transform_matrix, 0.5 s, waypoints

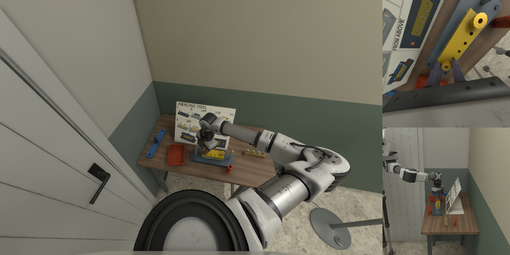R 637 -75 88, 0 0 -100, -83 -56 0, 26. Base. Head 0 49. Camera 248 0 718, 66 0 -75, 0 -100 0
matrix: 0.562 -0.827 0.002 0.637 -0.827 -0.562 0.000 -0.075 0.001 -0.002 -1.000 0.088; gripper: 0.026
base: 0.000 0.000 0.000
head: 0.002 0.851

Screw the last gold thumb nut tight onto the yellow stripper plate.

matrix: 0.969 0.246 0.002 0.636 0.246 -0.969 0.001 -0.074 0.002 0.000 -1.000 0.087
